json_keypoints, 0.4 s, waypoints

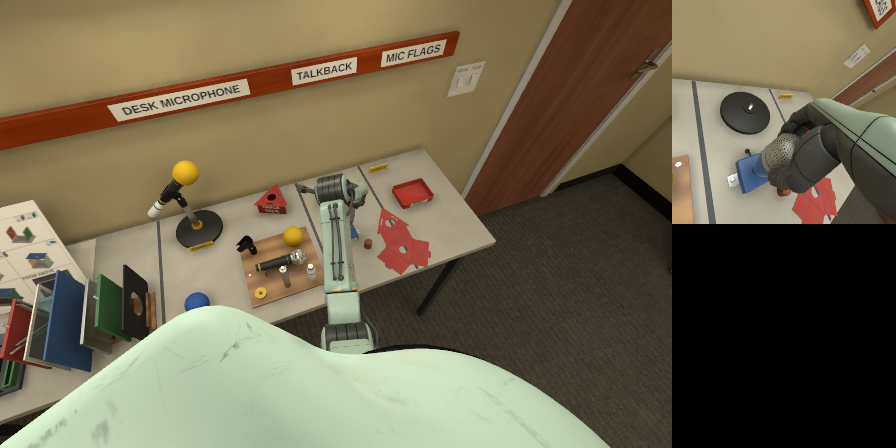R 507 453 144, 0 1 -100, 95 32 0, 47, tips 19 22 148, 31 89 150, 8 88 150, -14 52 68. Base. Head 46 55. Camera 79 52 915, 39 41 -82, 72 -69 0
{"arm": {"points": [507.1, 452.4, 264.4, 474.9, 442.6, 144.4, 538.6, 463.8, 144.4], "thumb": [19.1, 22.3, 148.5], "index": [30.9, 88.5, 149.7], "middle": [7.8, 88.4, 149.7], "ring": [-14.2, 51.8, 67.9]}, "base": [0.0, 0.0, 0.000], "head": [0.808, 0.967]}

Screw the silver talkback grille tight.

{"arm": {"points": [507.5, 452.9, 264.2, 482.1, 459.6, 144.3, 532.7, 446.4, 144.2], "thumb": [20.8, 50.4, 141.6], "index": [29.1, 74.3, 146.7], "middle": [7.5, 73.8, 145.5], "ring": [-14.2, 51.9, 67.9]}}
